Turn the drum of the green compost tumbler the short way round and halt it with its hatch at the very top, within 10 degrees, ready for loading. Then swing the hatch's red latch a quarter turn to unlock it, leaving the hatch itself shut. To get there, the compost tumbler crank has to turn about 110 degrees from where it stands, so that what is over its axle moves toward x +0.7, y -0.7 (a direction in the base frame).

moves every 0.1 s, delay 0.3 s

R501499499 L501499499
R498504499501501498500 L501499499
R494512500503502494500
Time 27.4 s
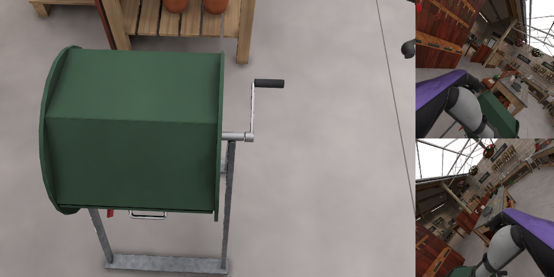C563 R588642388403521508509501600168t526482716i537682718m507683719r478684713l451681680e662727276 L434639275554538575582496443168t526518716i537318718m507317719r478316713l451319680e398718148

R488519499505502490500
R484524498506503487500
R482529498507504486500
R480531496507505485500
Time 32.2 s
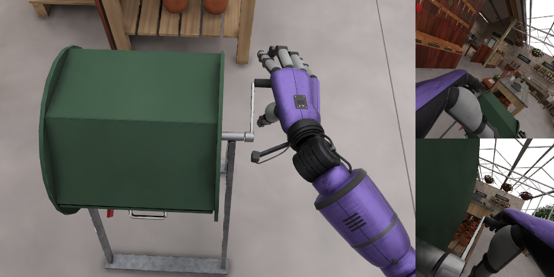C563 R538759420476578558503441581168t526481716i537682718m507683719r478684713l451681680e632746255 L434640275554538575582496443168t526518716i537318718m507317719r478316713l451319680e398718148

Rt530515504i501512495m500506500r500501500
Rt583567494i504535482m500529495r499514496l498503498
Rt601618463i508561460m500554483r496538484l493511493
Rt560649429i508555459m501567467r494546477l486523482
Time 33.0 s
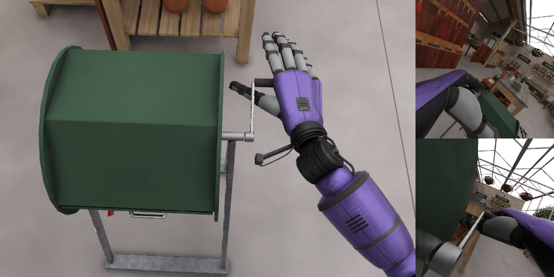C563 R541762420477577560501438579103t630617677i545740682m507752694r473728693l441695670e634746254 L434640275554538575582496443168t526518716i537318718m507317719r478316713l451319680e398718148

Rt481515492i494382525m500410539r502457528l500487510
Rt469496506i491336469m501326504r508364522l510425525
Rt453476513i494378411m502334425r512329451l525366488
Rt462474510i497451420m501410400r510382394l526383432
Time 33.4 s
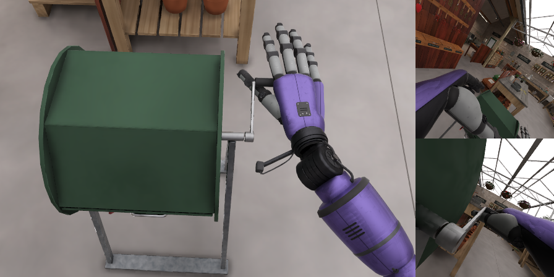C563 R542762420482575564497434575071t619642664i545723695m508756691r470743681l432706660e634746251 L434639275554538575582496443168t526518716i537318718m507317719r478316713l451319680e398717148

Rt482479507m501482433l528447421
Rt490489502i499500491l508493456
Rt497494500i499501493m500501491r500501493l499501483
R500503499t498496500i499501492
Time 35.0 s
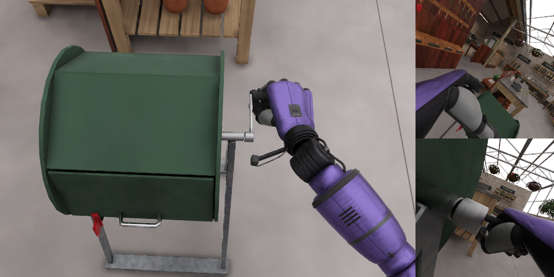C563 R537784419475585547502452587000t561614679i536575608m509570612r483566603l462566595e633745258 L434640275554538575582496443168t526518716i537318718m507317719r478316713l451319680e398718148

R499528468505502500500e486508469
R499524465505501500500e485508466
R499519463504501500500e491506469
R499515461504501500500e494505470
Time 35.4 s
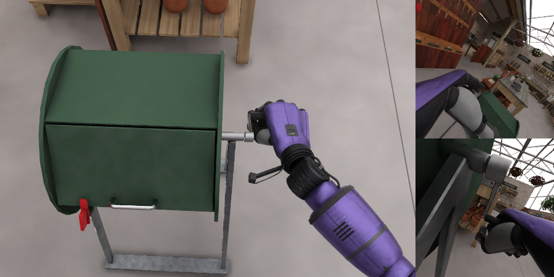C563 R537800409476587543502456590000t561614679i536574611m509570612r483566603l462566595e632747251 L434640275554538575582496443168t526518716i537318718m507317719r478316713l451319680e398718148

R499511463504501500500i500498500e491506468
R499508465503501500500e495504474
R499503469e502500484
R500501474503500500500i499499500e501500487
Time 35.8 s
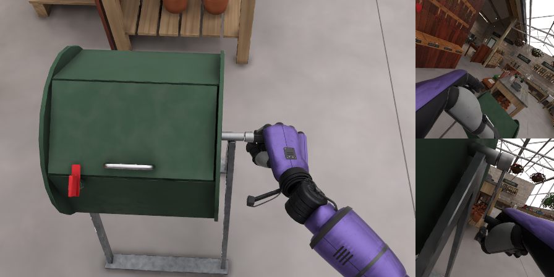C563 R537810394476588541503459591000t561614679i536574611m509570612r483566603l462566595e636747242 L434640275554538575582496443168t526518716i537318718m507317719r478316713l451319680e398718148

R499500479e496502488
R499500483502499500500e494502491
R500499490i500499499
hold
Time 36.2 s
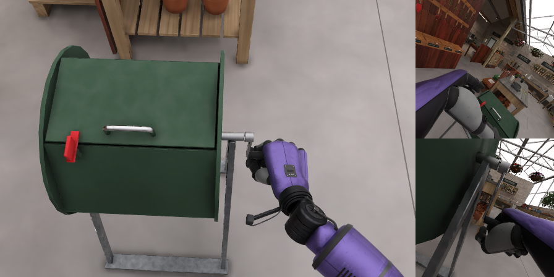C563 R536812383476588541504459591000t561613679i536573611m509570612r483566603l462566595e640747235 L434640275554538575582496443168t526518716i537318718m507317719r478316713l451319680e398718148

hold
hold
Ri500500501
Rt499491510i500490520m500499507r500500502
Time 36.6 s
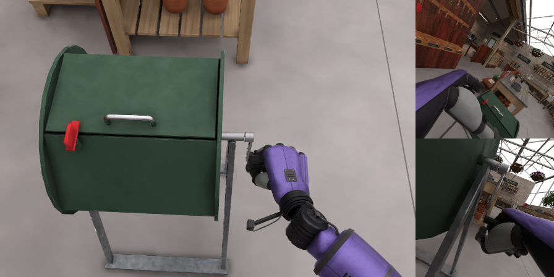C563 R536812380475588540504459591000t561613679i536573611m509570612r483566603l462566595e641746232 L434640275554538575582496443168t526518716i537318718m507317719r478316713l451319680e398718148

Rt497459531i500499568m500501540r500495524l502495508
Rt489417540i503548601m499544590r498516578l502494545
Rt479400526i506611583m498600593r493568603l496534586
Rt477419506i501597535m498595556r496609578l487603577
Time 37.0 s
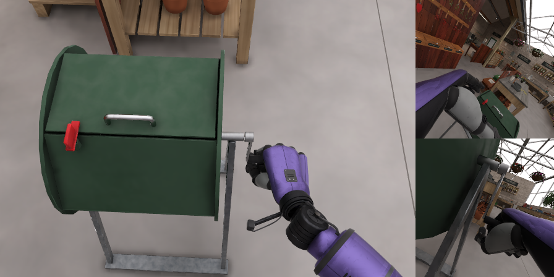C563 R536812380475588540503459591000t561606687i535566624m509569618r483565605l462566596e641746232 L434640275554538575582496443168t526518716i537318718m507317719r478316713l451319680e398718148

Rt478453495i498554499m499555513r498596527l486608536
Rt485479495i497518495m499527500l494574494
Rr500520496l501520492
Rl502511494
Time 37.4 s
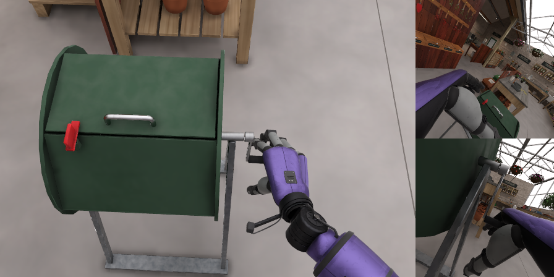C563 R536812380475587542503457590144t538495720i538667723m507664720r478650717l454634693e640747231 L434640275554538575582496443168t526518716i537318718m507317719r478316713l451319680e398718148

R501498499 L501499502500500501500
R502493497t500499500r500501500 L499500509500501505500
R504487495 L498501517499503509500
R506483494 L496502524499504512500
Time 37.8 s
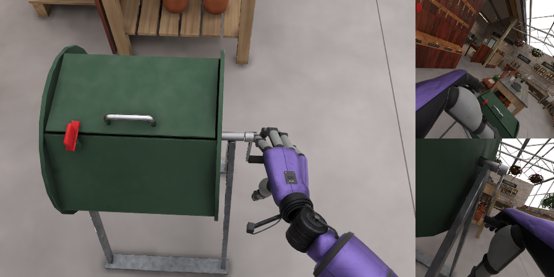C563 R536812380475587542503457590168t527482716i537681719m507683719r478684713l452674683e640747230 L434640275554538575582496443168t526518716i537318718m507317719r478316713l451319680e398718148

R507480493 L494502528499504514500
R508478491 L494502531499504515500
R510476490l499502499e512496506 L494501532500504516500
R511476491e513496507 L494500533500503516500
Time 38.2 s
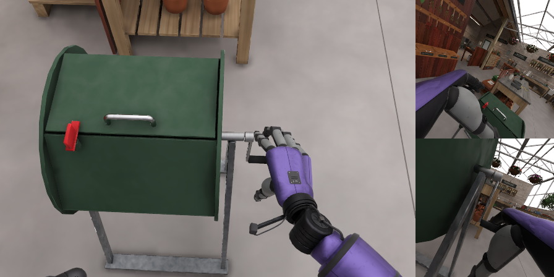C563 R538806378475587542504457590168t526481716i537681719m507683719r478684713l452679681e643746229 L432641284551547572579508439168t526519716i537318718m507317719r478316713l451319680e394713150

R512478490e512495506 L494500533501503516500
R513478490e512495505 L494501533501503516500
R514478490e513495505 L494501532501503515500
R515479490e513495505 L495500532501503515500
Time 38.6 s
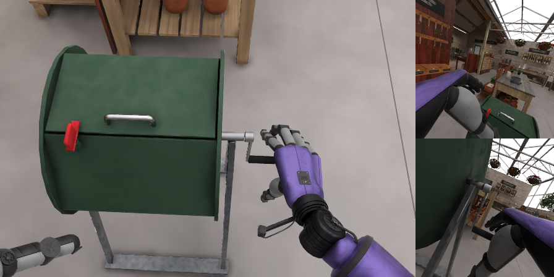C563 R543794373475587543504457590168t527481716i537681719m507683719r478684713l451680680e652743226 L428644301542563565567527431168t526519716i537318718m507317719r478316713l451319680e386700158

R516480489e513494504 L495500533501502516500
R516480489e513493503 L495501533501502516500
R518481489e513493503 L495502533502503516500
R518482489e513493503 L495503533502503516500
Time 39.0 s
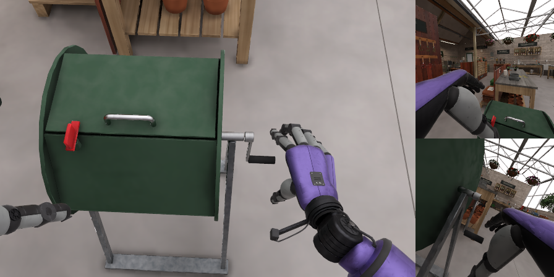C563 R549786369475587542504457590168t527481716i537681719m507683719r478684713l451681680e658740224 L424646314532572561555539426168t526519716i537318718m507317719r478316713l451319680e383692163

R518482490e513492503 L495504532502503515500
R519482490e513491503 L496504532502503515500
R520484489e514491503 L496506531502504516500
R521485489e513491502 L497508531502504516500
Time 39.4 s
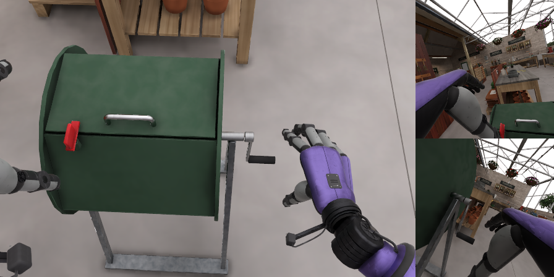C563 R556777364475587543504457590168t527481716i537681719m507683719r478684713l451681680e667735221 L421648329516580558538549422168t526519716i537318718m507317719r478316713l451319680e381682171

R520487490e512492502 L497510531502503515500
R517488491e509493503 L497512529502502512500
R514491493e507495505 L497514526503501508500
R511494495e503498507 L497516521503500504500
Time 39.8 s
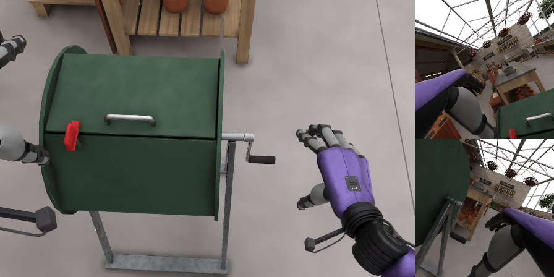C563 R565770360475587542504457590168t527481716i537681719m507683719r478684713l451681680e676729217 L418652344501583556518555418168t526519716i537318718m507317719r478316713l451319680e381672177

R508496496 L498514515
R505497497 L500507507
hold
hold
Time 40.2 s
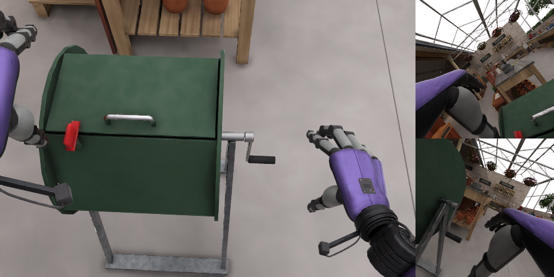C563 R570766357475587542503457590168t527481716i537681719m507683719r478684713l451681680e682724214 L415660355493583555510556418168t526519716i537318718m507317719r478316713l451319680e384669183

hold
hold
hold
R500500499 L502497499
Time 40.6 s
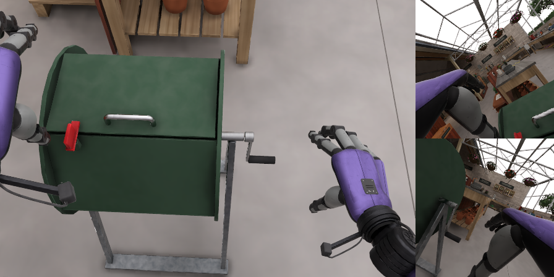C563 R571766357475587542503457590168t527481716i537681719m507683719r478684713l451681680e683723213 L415660356493582557511558419168t526519716i537318718m507317719r478316713l451319680e385672183

L503497499
hold
R501500499
hold
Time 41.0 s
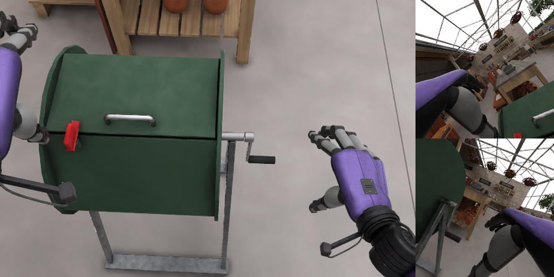C563 R571766357475587542503457590168t527481716i537681719m507683719r478684713l451681680e683723213 L415660357493582557511558419168t526519716i537318718m507317719r478316713l451319680e385672183

hold
L500504502
L499511508
L499519511
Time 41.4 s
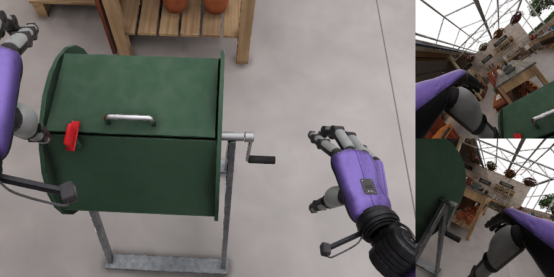C563 R571766357475587542503457590168t527481716i537681719m507683719r478684713l451681680e683723213 L415660357493582557511558419168t526519716i537318718m507317719r478316713l451319680e385672183

L499524511
L500523507
L501520504
L502517502
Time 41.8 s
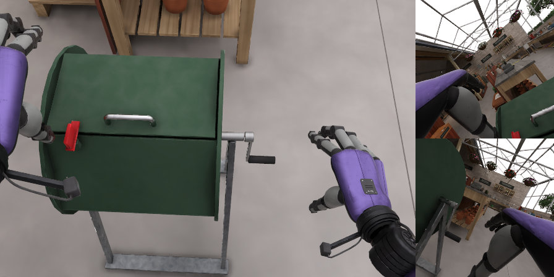C563 R571766357475587542503457590168t527481716i537681719m507683719r478684713l451681680e683723213 L415667361493582556510557418168t526519716i537318718m507317719r478316713l451319680e387673184

L503513500e504506500
L506507499
L510501498
L513499497
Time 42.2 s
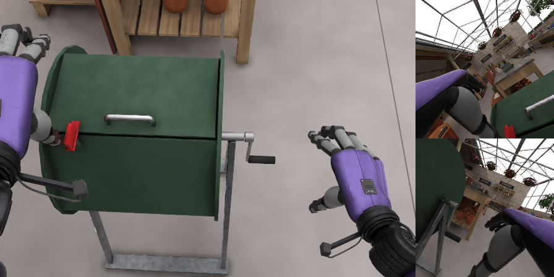C563 R571766357475587542503457590168t527481716i537681719m507683719r478684713l451681680e683723213 L415676363493582557511558419168t526519716i537318718m507317719r478316713l451319680e389678184

L511499495
L511499494t504501500
L511499495t505502500
L512499498t506502500
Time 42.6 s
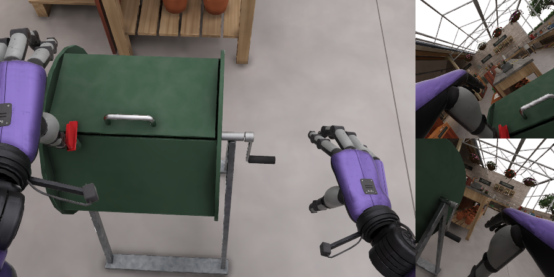C563 R571766357475587542503457590168t527481716i537681719m507683719r478684713l451681680e683723213 L418677362492581558510558419168t523517716i537318718m507317719r478316713l451319680e390680184

L513499500t507502500
L512498501
L511498502t508500501
L508498504t508498501
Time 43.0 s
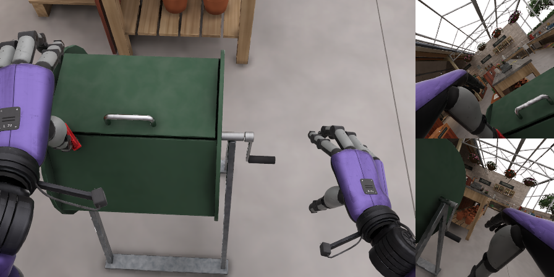C563 R571766357475587542503457590168t527481716i537681719m507683719r478684713l451681680e683723213 L422677361492581558510558419168t522519716i537318718m507317719r478316713l451319680e391682184

L506498506
Lt506496502
Lt505495502
Lt504494502
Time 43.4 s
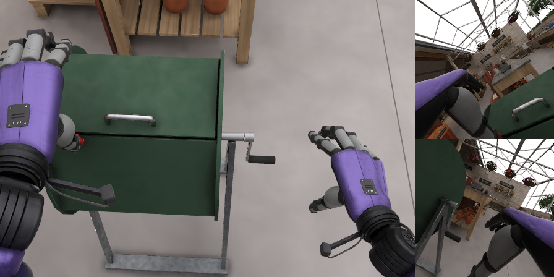C563 R571766357475587542503457590168t527481716i537681719m507683719r478684713l451681680e683723213 L425677362492582557510557419168t527522715i537318718m507317719r478316713l451319680e393681186

Lt503493502
Lt502493502
L501494496t502492503
L501489488t502492503
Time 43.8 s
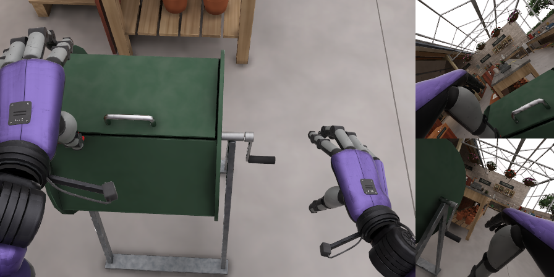C563 R571766357475587542503457590168t527481716i537681719m507683719r478684713l451681680e683723213 L425677363492582557510557419168t529522715i537318718m507317719r478316713l451319680e394681187

L501481481t501493502
L502476477t498498500
L503472475t497503499e487488494
L504468473t497504499e485484495
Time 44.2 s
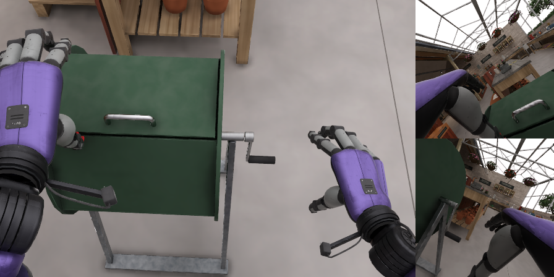C563 R571766357475587542503457590168t527481716i537681719m507683719r478684713l451681680e683723213 L425674360493581558511558419168t530516717i537318718m507317719r478316713l451319680e393682185

L504463471e486482496
L504462471e487481497
L504464474e488480499
L504469477
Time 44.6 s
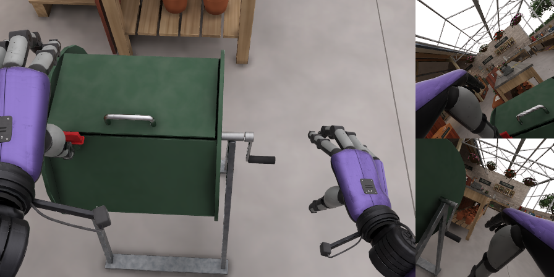C563 R571766357475587542503457590168t527481716i537681719m507683719r478684713l451681680e683723213 L426662348492580559511559420168t527518717i537318718m507317719r478316713l451319680e387679181

L503473481
L503477484498501500500
L502485490
L501494496
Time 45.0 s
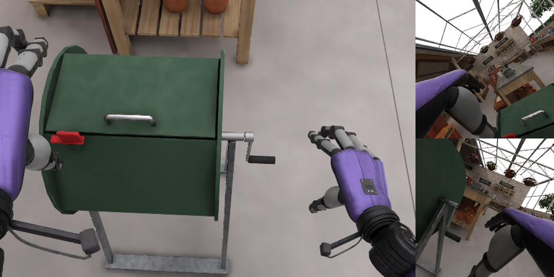C563 R571766357475587542503457590168t527481716i537681719m507683719r478684713l451681680e683723213 L428647337492581559511559420168t527519716i537318718m507317719r478316713l451319680e382673179

hold
L501498499
hold
hold
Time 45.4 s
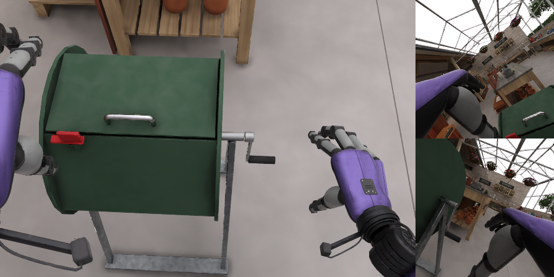C563 R571766357475587542503457590168t527481716i537681719m507683719r478684713l451681680e683723213 L428643334493581558511558419168t527519716i537318718m507317719r478316713l451319680e380669179

hold
hold
L501498498
hold
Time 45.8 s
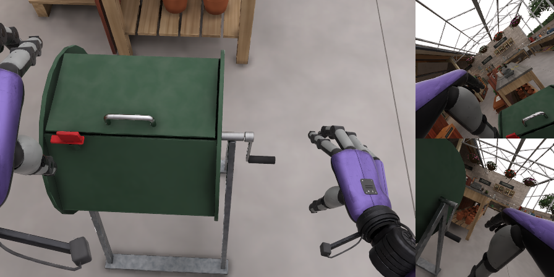C563 R571766357475587542503457590168t527481716i537681719m507683719r478684713l451681680e683723213 L428642334493582557511558419168t527519716i537318718m507317719r478316713l451319680e380669179

hold
hold
hold
hold
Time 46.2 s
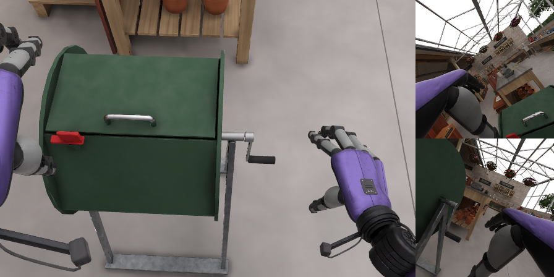C563 R571766357475587542503457590168t527481716i537681719m507683719r478684713l451681680e683723213 L428642334493582557511558419168t527519716i537318718m507317719r478316713l451319680e380669179

hold
hold
hold
hold
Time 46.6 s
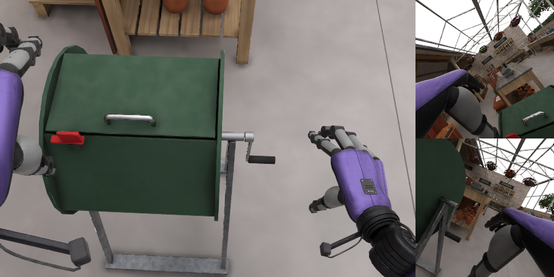C563 R571766357475587542503457590168t527481716i537681719m507683719r478684713l451681680e683723213 L428642334493582557511558419168t527519716i537318718m507317719r478316713l451319680e380669179

hold
hold
